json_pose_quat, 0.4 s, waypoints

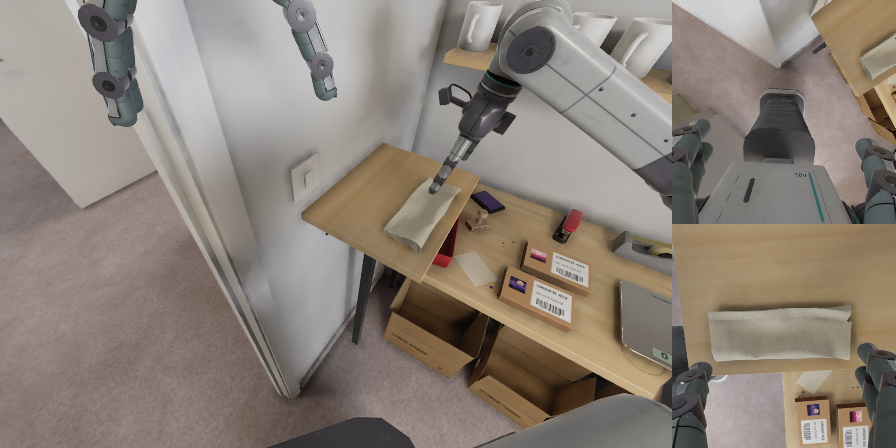R 488 -374 1187, 13 11 -99, 63 -78 0, 126, tips 0 -75 146, 12 74 146, -12 74 147. L 341 -8 1418, 0 0 -100, 0 -100 0, 126, tips 0 75 145, 12 -74 147, -12 -74 147. Camera 106 -25 1498, 67 -20 -72, -27 -96 2
{"right": {"position": [0.488, -0.374, 1.187], "rotation": [0.029, -0.940, -0.331, -0.081], "gripper": 0.126, "thumb": [0.000, -0.075, 0.146], "index": [0.012, 0.074, 0.146], "middle": [-0.012, 0.074, 0.147]}, "left": {"position": [0.341, -0.008, 1.418], "rotation": [0.000, -1.000, -0.001, 0.001], "gripper": 0.126, "thumb": [0.000, 0.075, 0.145], "index": [0.012, -0.074, 0.147], "middle": [-0.012, -0.074, 0.147]}}

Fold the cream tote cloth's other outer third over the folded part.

{"done": true}
